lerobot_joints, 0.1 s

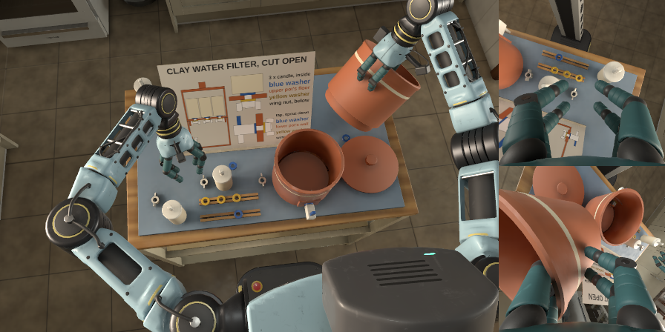R joints 77 25 -47 56 78 -113 -96, 575 -194 1138, -16 30 -94, -53 78 34, 2, tips 19 -8 130, 19 10 130, -19 10 130, -19 -7 130. L joints 83 54 -93 85 106 -99 -41, 434 280 1023, -43 -13 -89, -30 95 0, 36, tips 18 26 131, 19 -27 131, -19 -26 131, -19 26 131. Torso joints 805. Base. Camera 116 150 1941, 32 -3 -95, -11 -99 0
{"right_j1.pos": 76.5, "right_j2.pos": 25.3, "right_j3.pos": -47.4, "right_j4.pos": 56.2, "right_j5.pos": 78.5, "right_j6.pos": -112.9, "right_j7.pos": -96.0, "right_grip.pos": 2, "right_thumb_x.pos": 18.9, "right_thumb_y.pos": -7.9, "right_thumb_z.pos": 129.7, "right_index_x.pos": 18.6, "right_index_y.pos": 10.3, "right_index_z.pos": 129.7, "right_middle_x.pos": -18.6, "right_middle_y.pos": 10.2, "right_middle_z.pos": 129.6, "right_ring_x.pos": -18.6, "right_ring_y.pos": -7.1, "right_ring_z.pos": 130.4, "left_j1.pos": 83.2, "left_j2.pos": 54.3, "left_j3.pos": -92.8, "left_j4.pos": 85.4, "left_j5.pos": 106.5, "left_j6.pos": -99.0, "left_j7.pos": -41.1, "left_grip.pos": 32, "left_thumb_x.pos": 18.4, "left_thumb_y.pos": 25.8, "left_thumb_z.pos": 131.3, "left_index_x.pos": 18.6, "left_index_y.pos": -26.5, "left_index_z.pos": 130.8, "left_middle_x.pos": -18.6, "left_middle_y.pos": -26.0, "left_middle_z.pos": 131.0, "left_ring_x.pos": -18.6, "left_ring_y.pos": 26.2, "left_ring_z.pos": 130.9, "t1.pos": 804.8, "forward.pos": 0.0, "left.pos": 0.0, "turn_left.pos": 0.0}

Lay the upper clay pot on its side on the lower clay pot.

{"right_j1.pos": 75.0, "right_j2.pos": 28.7, "right_j3.pos": -42.2, "right_j4.pos": 60.8, "right_j5.pos": 89.1, "right_j6.pos": -110.4, "right_j7.pos": -78.9, "right_grip.pos": 0, "right_thumb_x.pos": 19.3, "right_thumb_y.pos": 9.4, "right_thumb_z.pos": 120.1, "right_index_x.pos": 17.6, "right_index_y.pos": -21.6, "right_index_z.pos": 108.1, "right_middle_x.pos": -19.6, "right_middle_y.pos": -19.5, "right_middle_z.pos": 110.7, "right_ring_x.pos": -19.6, "right_ring_y.pos": 22.3, "right_ring_z.pos": 110.5, "left_j1.pos": 82.9, "left_j2.pos": 54.6, "left_j3.pos": -92.2, "left_j4.pos": 85.9, "left_j5.pos": 106.3, "left_j6.pos": -99.2, "left_j7.pos": -40.8, "left_grip.pos": 32, "left_thumb_x.pos": 18.4, "left_thumb_y.pos": 25.8, "left_thumb_z.pos": 131.3, "left_index_x.pos": 18.6, "left_index_y.pos": -27.0, "left_index_z.pos": 130.8, "left_middle_x.pos": -18.6, "left_middle_y.pos": -25.8, "left_middle_z.pos": 131.0, "left_ring_x.pos": -18.6, "left_ring_y.pos": 26.8, "left_ring_z.pos": 130.9, "t1.pos": 804.1, "forward.pos": 0.0, "left.pos": -0.1, "turn_left.pos": 0.0}
